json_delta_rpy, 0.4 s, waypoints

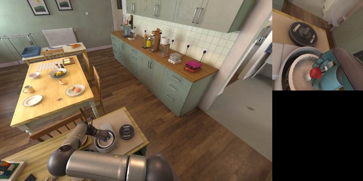R 511 129 882, 1 0 -100, -46 -89 -1, 21, tips 14 28 124, 25 63 126, 6 64 125, -10 43 56, -22 42 51. Base. Camera 16 114 1767, 66 -38 -65, -49 -87 0

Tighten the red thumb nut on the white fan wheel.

{"arm": {"position": {"x": 0.5, "y": 0.1, "z": 0.2}, "rotation": {"roll": 0.0, "pitch": 0.7, "yaw": -28.4}, "grip": 0.06, "thumb": {"thumb_x": 4.0, "thumb_y": 25.1, "thumb_z": -9.0}, "index": {"index_x": -2.8, "index_y": -14.4, "index_z": -4.9}, "middle": {"middle_x": 0.0, "middle_y": -11.0, "middle_z": -5.0}, "ring": {"ring_x": -0.4, "ring_y": -0.5, "ring_z": -0.2}, "little": {"little_x": 0.4, "little_y": 0.0, "little_z": -0.1}}}
